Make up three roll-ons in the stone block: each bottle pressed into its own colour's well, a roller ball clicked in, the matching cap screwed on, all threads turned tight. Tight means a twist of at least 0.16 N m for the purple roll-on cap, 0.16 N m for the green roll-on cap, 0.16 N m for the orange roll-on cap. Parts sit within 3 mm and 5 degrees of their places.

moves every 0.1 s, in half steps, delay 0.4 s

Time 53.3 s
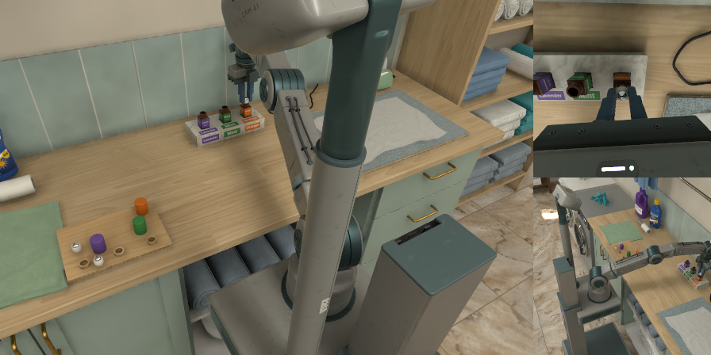C540 R492673552500600499581501559034e517617468

R499482498
R495468493500498500500
R478464468500496500500
R458470436500496500500
R442480410500494500500
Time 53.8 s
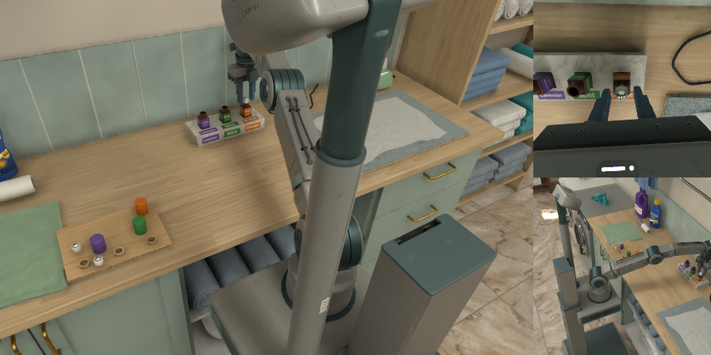C540 R492671552500600499581501558035e517617468

R438496399500494500500
R435508396500494500500
R435510396500494500500
R434508394
R435510396498494501500
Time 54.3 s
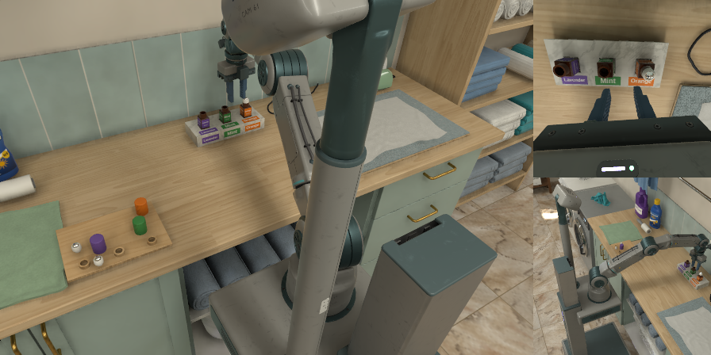C540 R482666536500600500579500562035e516597456

R433510396498494501500
R433510396498494501500
R433510396500494500500
R435510396500494500500
R435510396498494501500
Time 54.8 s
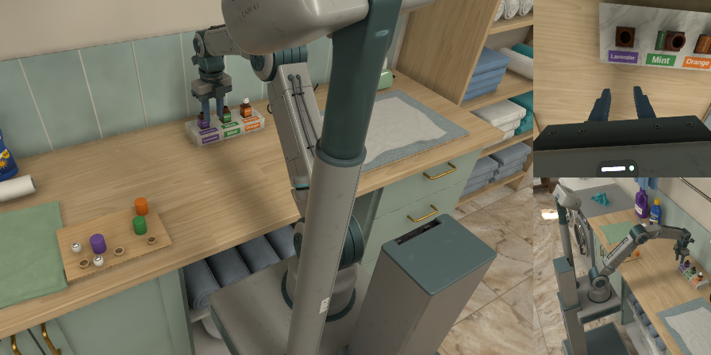C540 R466669510500600500575500566035e512582440

R435510396498494501500
R434510394
R433510395501494502500
R433510396501494502500
R435510396498494501500
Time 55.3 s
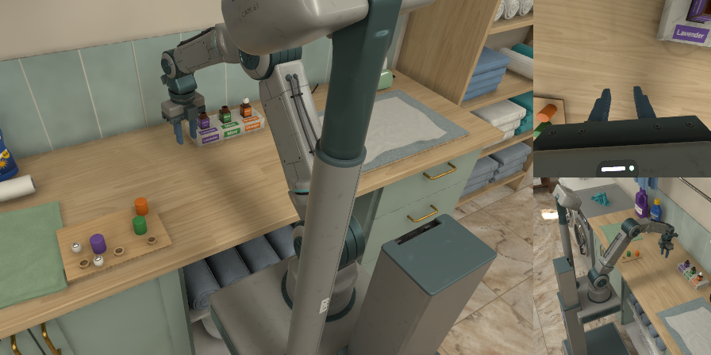C540 R450671484500600499572501569035e507576428

R435510396498494501500e475498473
R435512396500494500500e472502476
R435512396500494500500
R433510395500494500500
R433510395498494501500
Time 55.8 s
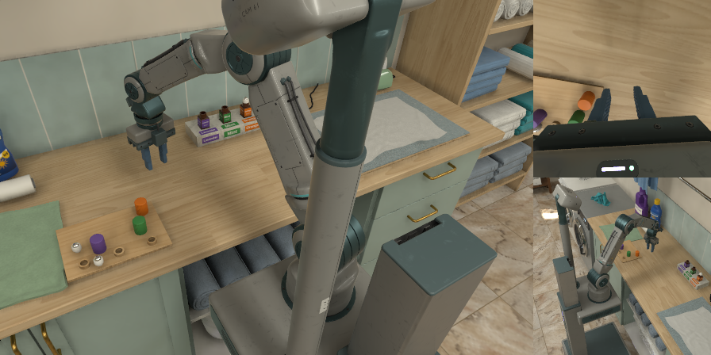C540 R433674457499600499569501573035e501574419

R433510396498494501500
R436512398500494500500
R435510396501494502500
R435512396501494502500
R440514403
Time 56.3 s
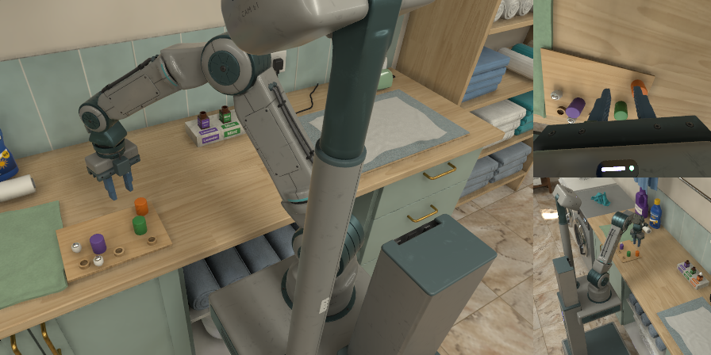C540 R417677431499600499565501576035e492576412

R454518425498496501500
R470516453
R486510479
hold
hold
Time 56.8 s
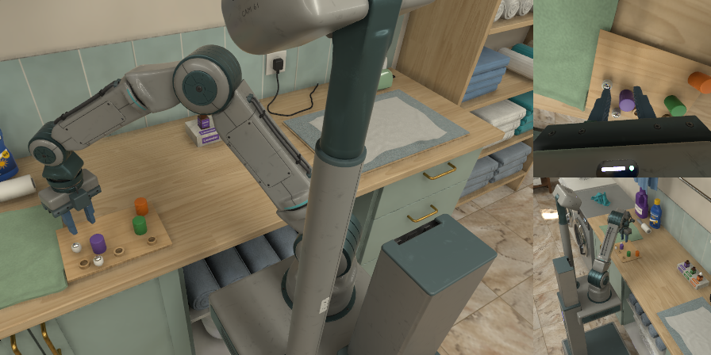C540 R402680407499600499561501579035e481581403

hold
hold
hold
R503518501
R503534501
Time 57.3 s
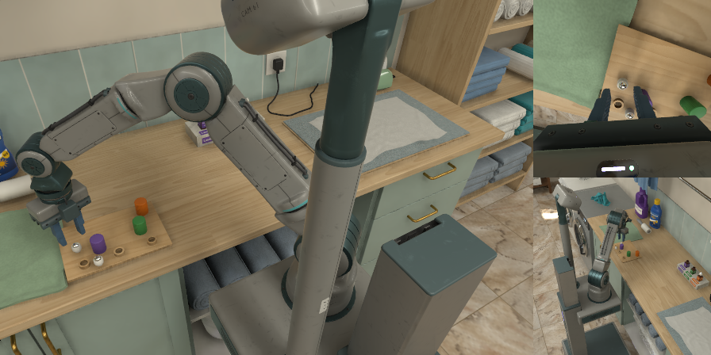C540 R400681404499600499561502579035e479582403

R501544502
R498536501
R500526500
R500516500
hold
hold
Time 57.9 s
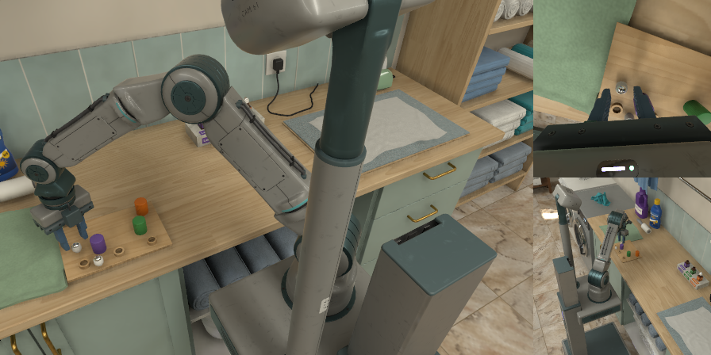C540 R400688404499600499561502579035e476585403

R502498499500500500465
hold
R500500500
hold
hold
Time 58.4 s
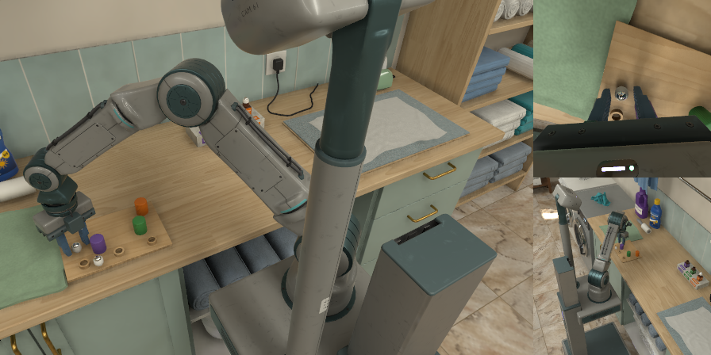C540 R400691404499600499561502579035e476585404

hold
R501482502
R505464507
R518452532
R534454560
R548462587500502500500
R557472599
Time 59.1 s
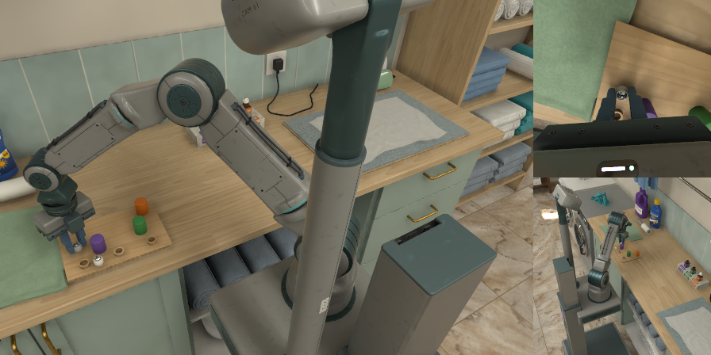C540 R400690404499600499561502579020e476585404

R559482604501504497500
R559486606
R560488608
R560486608500502500500
R560486608500504500500
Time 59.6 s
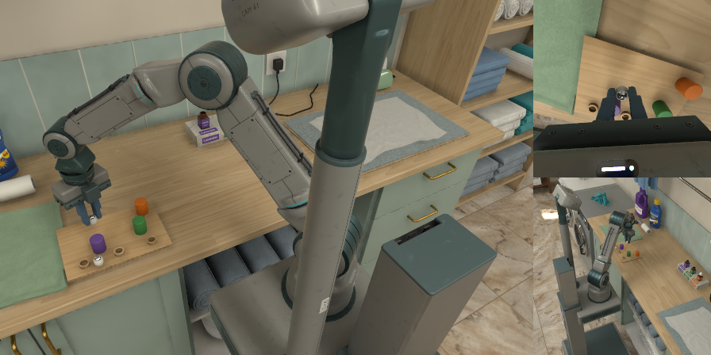C540 R410679422498600499562502579020e488578410

R557486607500504500500
R559486606502504499500
R559486606
R559488606502504499500
R559488606
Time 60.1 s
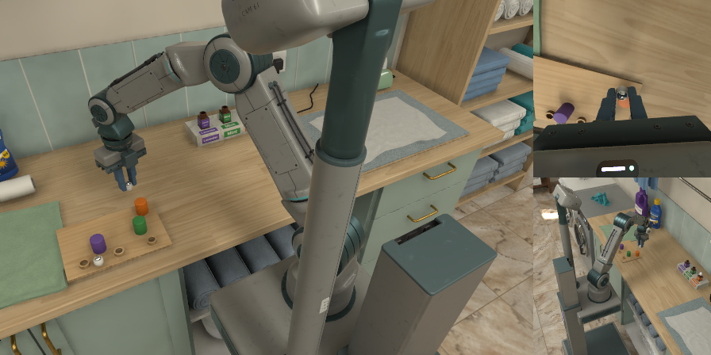C540 R425676449499600499564501577020e497576419

R559488606499504498500
R559486606
R559486606500504500500
R559488606
R559488606
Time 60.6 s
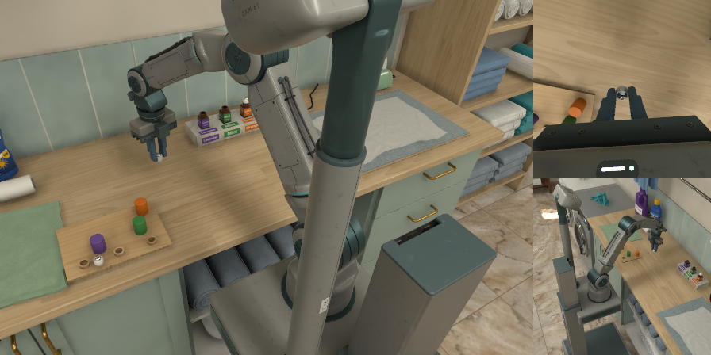C540 R439673476499600500566501575020e503578428

R559488606501502497500
R559486606501504497500
R559486606500504500500
R559488606500504500500
R559490606
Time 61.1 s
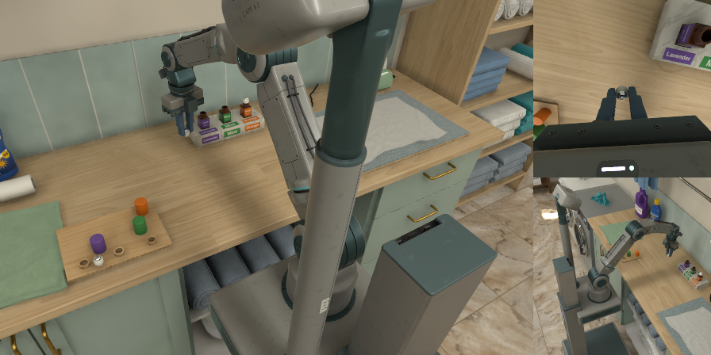C540 R454669502499600499568501574020e508584440

R556492603502502499500
R553496596502504499500
R540506571
R523516541
R508512516
